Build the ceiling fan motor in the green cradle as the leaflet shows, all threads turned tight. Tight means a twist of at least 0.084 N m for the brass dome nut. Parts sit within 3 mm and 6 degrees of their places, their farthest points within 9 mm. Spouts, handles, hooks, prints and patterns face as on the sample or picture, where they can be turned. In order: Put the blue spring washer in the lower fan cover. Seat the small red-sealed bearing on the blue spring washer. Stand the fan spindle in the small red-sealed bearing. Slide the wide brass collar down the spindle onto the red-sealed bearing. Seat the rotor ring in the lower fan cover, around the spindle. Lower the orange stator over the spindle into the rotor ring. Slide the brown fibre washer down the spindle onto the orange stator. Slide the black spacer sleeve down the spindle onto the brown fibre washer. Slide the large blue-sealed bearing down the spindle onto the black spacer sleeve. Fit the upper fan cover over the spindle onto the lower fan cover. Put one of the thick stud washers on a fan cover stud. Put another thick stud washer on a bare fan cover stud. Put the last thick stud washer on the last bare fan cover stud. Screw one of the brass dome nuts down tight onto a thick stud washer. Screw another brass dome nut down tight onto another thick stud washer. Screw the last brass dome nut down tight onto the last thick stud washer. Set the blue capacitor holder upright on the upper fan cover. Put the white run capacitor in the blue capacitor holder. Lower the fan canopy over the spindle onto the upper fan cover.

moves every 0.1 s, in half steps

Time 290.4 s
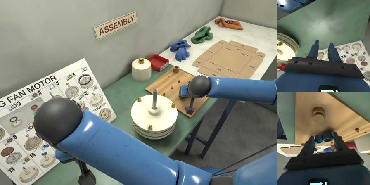C545 R556647390507580559401500511061e626582332 L462613297496599514404500473034e535581261

hold
R500506500
R500512500
R500510500
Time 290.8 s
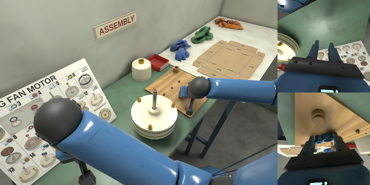C545 R556649390507580559401501511061e626582332 L462613297496599514404500473034e535581261

hold
hold
R502500499500500500515
hold
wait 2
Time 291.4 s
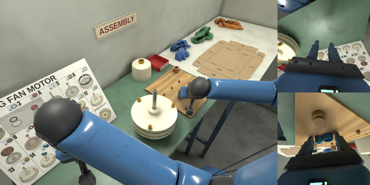C545 R556649389507580559401501511076e626582332 L462613297496599514404500473034e535581261

hold
hold
R500494500
R500474500
R500456500500498500500
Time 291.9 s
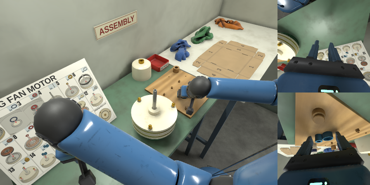C545 R556646390507580559401500511076e626582332 L462613297496599514404500473034e535581261

R500456500500488500500
R498468501498478501461
R498484501496470500500
R498494501496466500500
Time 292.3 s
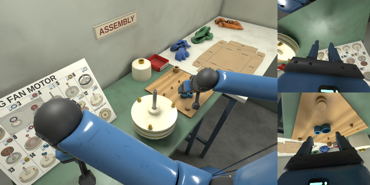C545 R555639390498581558400500496071e632582330 L462613297496599514404500473034e535581261

R500498500496464500500
R500498500496462500500
R501500502495464498500
R501500502495464498500
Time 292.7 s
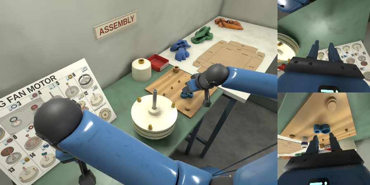C545 R555639390485583553404501471037e638581327 L462613297496599514404500473034e535581261

R501500502496464500500
R503498501496464500500
R505498502497464497500
R508496505497464497500
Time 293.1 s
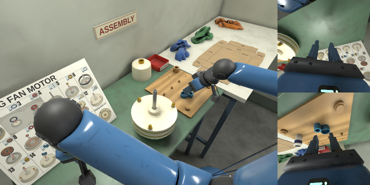C545 R556639390472585544416500446037e640580323 L462613297496599514404500473034e535581261

R510498505497464497500
R510498505497464497500
R508496503496464495500
R505496502496462495500
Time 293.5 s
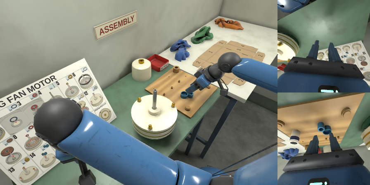C545 R558638391463588531436500423037e638580319 L462613297496599514404500473034e535581261

R503498501499462496500
R502500499499464496500
R501500497498464494500
R502498499498464494500
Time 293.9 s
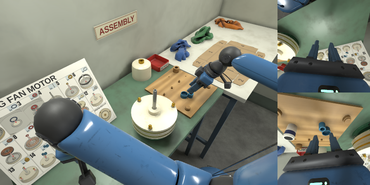C545 R558638391459589520457500410037e635581320 L462613297496599514404500473034e535581261

R502500499499464496500
R501504497499466496500
R501510497499472496500
R502516499499480496500
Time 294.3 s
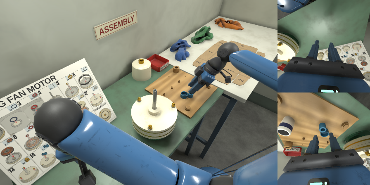C545 R559639391458590507484500401037e631581323 L462613297496599514404500473034e535581261

R502512499
hold
hold
R500500500
hold
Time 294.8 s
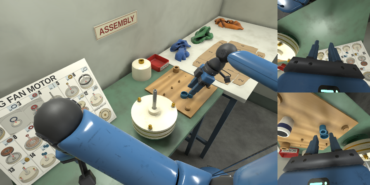C545 R559641391459591504488500401037e630581324 L462613297496599514404500473034e535581261

hold
R499516498502498499500
R499532498
R499530498
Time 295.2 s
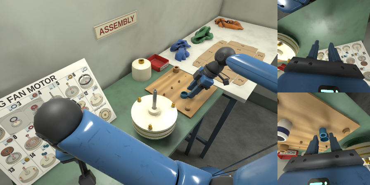C545 R559645391459591505489500401037e630582324 L462613297496599514404500473034e535581261

R500520500
R500512500
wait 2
R500498500500500500463
hold
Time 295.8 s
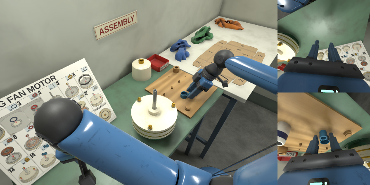C545 R558647391459591505489500401037e630582324 L462613297496599514404500473034e535581261

hold
hold
hold
hold
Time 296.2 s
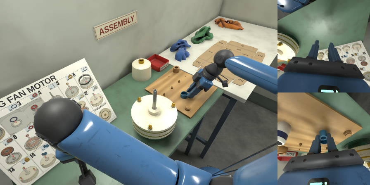C545 R558647391459591505489500401023e630582324 L462613297496599514404500473034e535581261

hold
hold
R497484497501502502500
R493466494501504502500
R479446484500510500500
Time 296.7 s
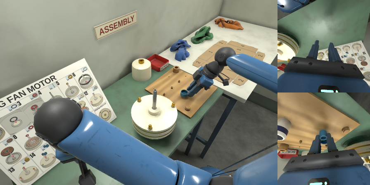C545 R557642390458591506486501401023e631581323 L462613297496599514404500473034e535581261

R465432475500516500500
R456424468501520502500
R450422463499520503500
R449422461498522501500
